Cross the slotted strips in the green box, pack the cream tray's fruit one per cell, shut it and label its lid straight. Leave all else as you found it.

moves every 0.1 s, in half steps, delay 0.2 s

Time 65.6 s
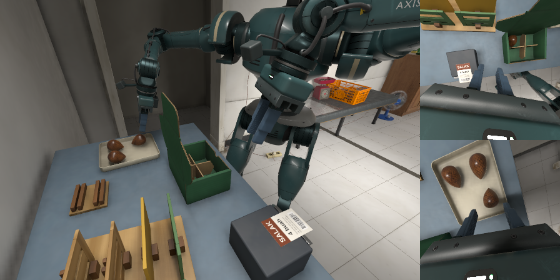C532 R436594421475596491465500594055e443526500 L524553337466594496489501599028e616494334

R484552499500486500500
R486550495500492500500
R489542495
R492532497
R496522499
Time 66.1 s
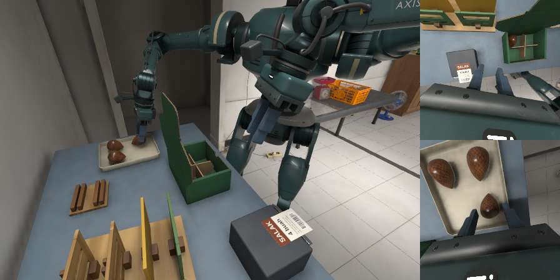C532 R432605421476597489457500590055e443528499 L523553337466594496489501599028e616494334

R498510499
hold
hold
R500500500500500500496
hold
R500500500500500500496
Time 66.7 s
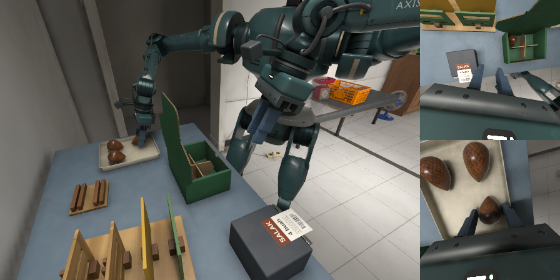C532 R431609420476597489457500590054e443530497 L523553337466594496489501599028e616494334

hold
R500500500500500500496
hold
R500500500500500500496
hold
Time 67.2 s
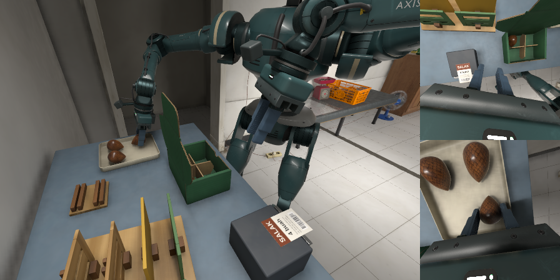C532 R431609420476597489457500590045e443530497 L523553337466594496489501599028e616494334

R500500500500500500496
hold
R500500500500500500506
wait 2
R500478500
R500456500
R506438499
R515430496
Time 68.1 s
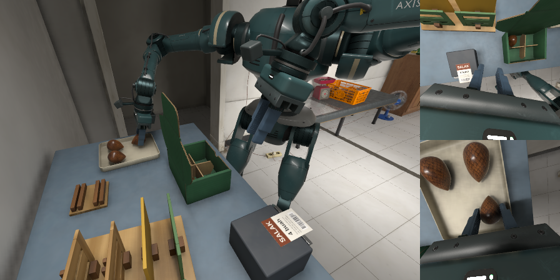C532 R431608420476597489457500590042e443530498 L523553337466594496489501599028e616494334

R536424493504502498500
R553422490505504496500
R565424486505504496500
R569426484507504497500
R573430482507506497500
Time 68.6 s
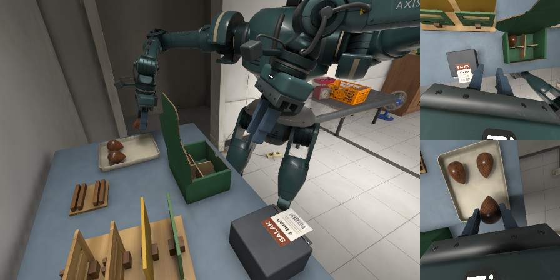C532 R438589419477597491458499591042e443526498 L523553337466594496489501599028e616494334

R575434478507506497500e480514429
R579440476507506497500
R582448471507504497500e483508400
R585468460508504498500e488494381
R582488449e496478381
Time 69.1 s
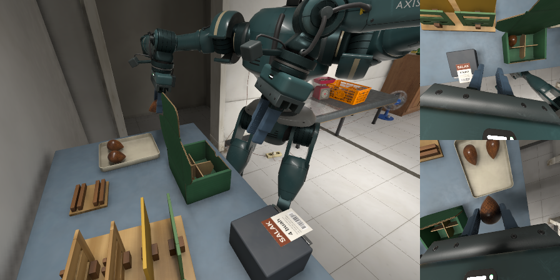C532 R458570414479598498462494592042e438530482 L523553337466594496489501599028e616494334

R572514440502502504500e503472389
R561540435498498506500e512474400 Le499496502
R544558431496496507500e518476413
R533564430492494509500e519486426
R521568432492494509500e522510435
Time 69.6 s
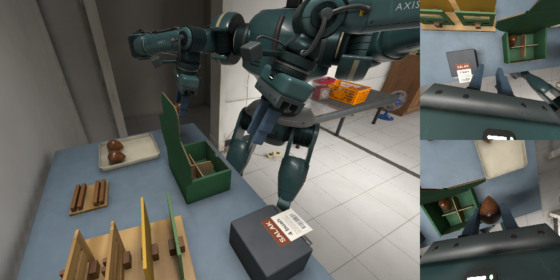C532 R480571399476597502464489593042e439524447 L523553337466594495489501599028e616494334

R514560437492494509500
R509546451493494507500
R507534468495496504500
R503516485
R501504496
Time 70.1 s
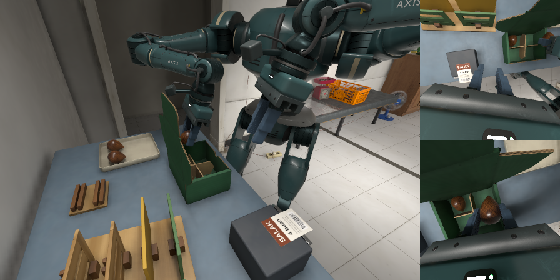C532 R484586383468595495460492591042e444528434 L523553337466594496489501599028e616494334

hold
hold
R491520492500498500500
R486540486
R486552488
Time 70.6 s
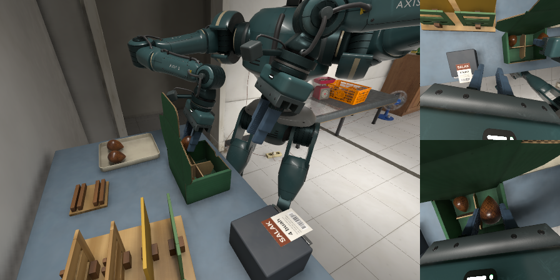C532 R484588381469595494460493591042e445528433 L523553337466594496489501599028e616494334

R491554492
R496548492
R501538491
R504526493
R503520499500498500500
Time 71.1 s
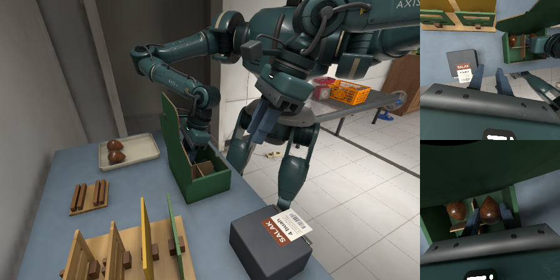C532 R482602378469595494459492591042e446535433 L523553337466594496489501599028e616494334

R497520505e498500503
R493522510
R495530511
R494536508
R496536509
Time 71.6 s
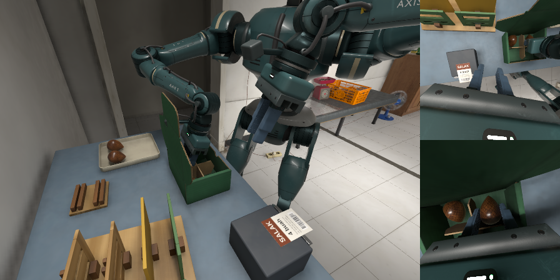C532 R482605378470595491458496591042e446536434 L524553338466594495489501599028e616494334

hold
hold
R493522510
R494514508
R497504505
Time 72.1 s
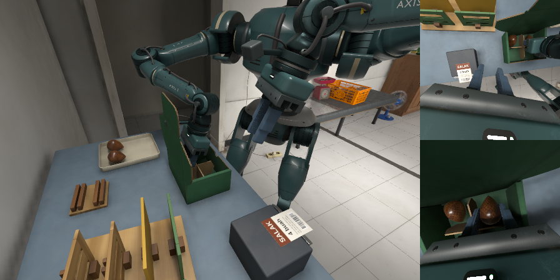C532 R482606378471595489458498591042e445537435 L524553338466594495489501599028e616494334

R496498502
R499496497
R502494494
R500500500
R497506505
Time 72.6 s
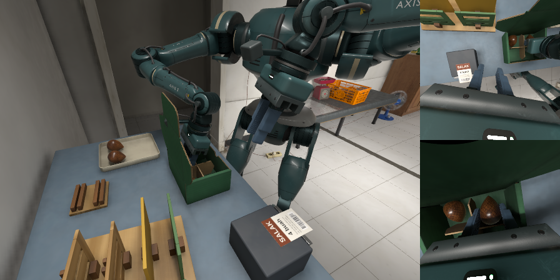C532 R482604378469595494458492591042e446536432 L523553337466594496489501599028e616494334

R496514509
R495524511
R496532509
R497536508
R497532508
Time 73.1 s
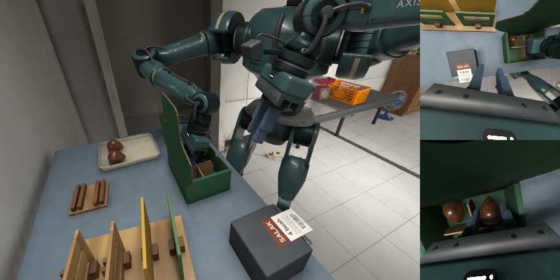C532 R482605378470595491458495591042e446537434 L524553338466594495489501599028e616494334

hold
hold
hold
R494518513
R494506513
R496496509
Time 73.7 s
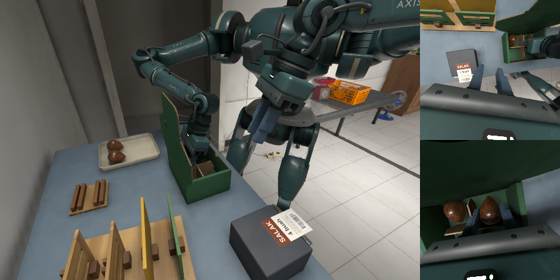C532 R482606378470595489458497591042e445537435 L524553338466594495489501599028e616494334

R498490506
R499492504
R499496502e499490497
R499506502
R500512500
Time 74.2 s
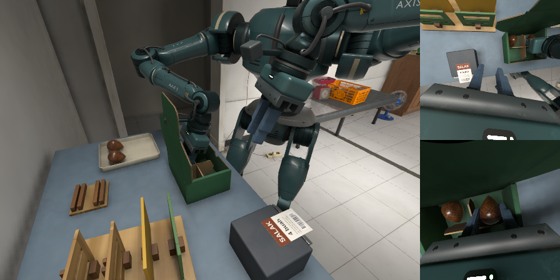C532 R481604380469595494459492591042e446536434 L523553337466594496489501599028e616494334

R500518500
R501522503
R499528504
R498532506
R498526503
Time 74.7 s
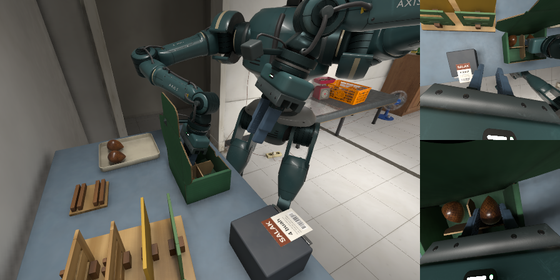C532 R482605379469595491459495591042e445536434 L524553338466594495489501599028e616494334

R501504498
R501502498
hold
hold
R500500500
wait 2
